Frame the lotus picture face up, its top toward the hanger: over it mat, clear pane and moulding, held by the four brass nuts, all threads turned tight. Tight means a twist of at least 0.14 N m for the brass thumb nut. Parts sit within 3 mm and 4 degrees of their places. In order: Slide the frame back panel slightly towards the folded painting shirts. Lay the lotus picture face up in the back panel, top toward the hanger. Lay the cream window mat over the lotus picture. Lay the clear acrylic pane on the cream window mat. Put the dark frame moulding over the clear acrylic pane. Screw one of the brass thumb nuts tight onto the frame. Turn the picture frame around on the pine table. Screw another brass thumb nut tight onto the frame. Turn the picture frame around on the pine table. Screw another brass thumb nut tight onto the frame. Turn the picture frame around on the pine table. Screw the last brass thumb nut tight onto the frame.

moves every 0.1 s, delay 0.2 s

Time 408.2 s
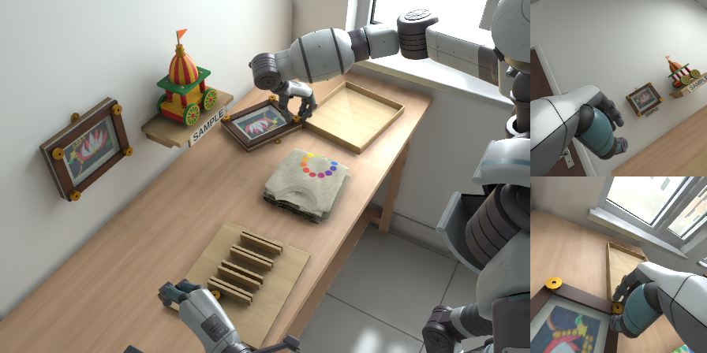C545 R523766590500600500587500550032t522532653i534585655m509584654e607680572 L459718381445564553547576456024t521465653i530420655m506420655e568664258

R501500499499445501500
R501499499499445501500e550481514
R501500499499445501500
R501500500499446501500e550486508
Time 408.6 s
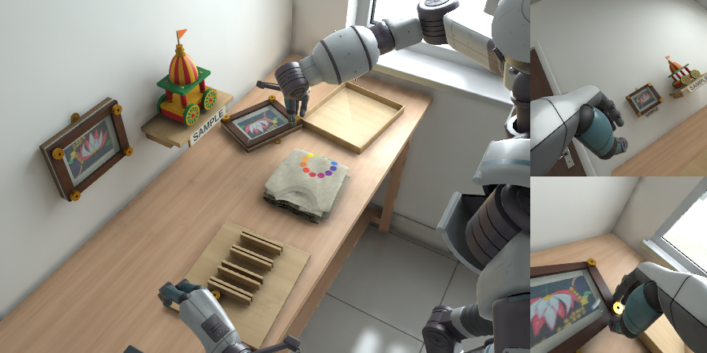C545 R523766590501600500526500597036t521530653i534586655m509587655e622672579 L459718381445564553547577456024t521465653i530420655m506420655e568664258

R501500500499446502500
R501499500499446502500e543485504
R502501501499454502500
R500499501499462502500
